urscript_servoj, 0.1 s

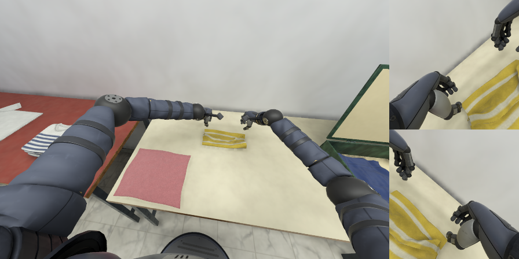R joints 56 30 -54 72 44 -50 23, 723 -176 96, 16 11 -98, 96 22 18, 27, tips 15 27 123, 21 69 125, 4 70 125, -12 69 121, -27 71 110. L joints 88 16 -113 70 48 -38 76, 713 35 96, 17 -10 -98, -97 16 -18, 27, tips 15 -28 124, 21 -69 125, 4 -70 125, -13 -69 122, -28 -71 109. Torso joints 701. Base. Head 10 45. Camera 130 14 615, 70 12 -71, 17 -99 0
servoj([0.9773, 0.5248, -0.9361, 1.2521, 0.7673, -0.8687, 0.4004]) # right
rq_move(182) # right
set_thumb([0.015, 0.027, 0.123]) # right
set_index([0.021, 0.069, 0.125]) # right
set_middle([0.004, 0.070, 0.125]) # right
set_ring([-0.012, 0.069, 0.121]) # right
set_little([-0.027, 0.071, 0.110]) # right
servoj([1.5444, 0.2868, -1.9777, 1.2209, 0.8384, -0.6545, 1.3286]) # left
rq_move(184) # left
set_thumb([0.015, -0.028, 0.124]) # left
set_index([0.021, -0.069, 0.125]) # left
set_middle([0.004, -0.070, 0.125]) # left
set_ring([-0.013, -0.069, 0.122]) # left
set_little([-0.028, -0.071, 0.109]) # left
set_torso([0.701])
set_base([0.000, 0.000, 0.0000])
set_head([0.1730, 0.7859])

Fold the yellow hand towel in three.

servoj([0.9338, 0.5407, -0.9310, 1.3164, 0.7142, -0.8941, 0.4905]) # right
rq_move(184) # right
set_thumb([0.015, 0.026, 0.124]) # right
set_index([0.021, 0.069, 0.126]) # right
set_middle([0.004, 0.068, 0.126]) # right
set_ring([-0.012, 0.067, 0.121]) # right
set_little([-0.027, 0.069, 0.110]) # right
servoj([1.5284, 0.2999, -1.9792, 1.2872, 0.7674, -0.7003, 1.4440]) # left
rq_move(186) # left
set_thumb([0.015, -0.027, 0.125]) # left
set_middle([0.004, -0.068, 0.126]) # left
set_ring([-0.013, -0.067, 0.122]) # left
set_little([-0.027, -0.069, 0.109]) # left
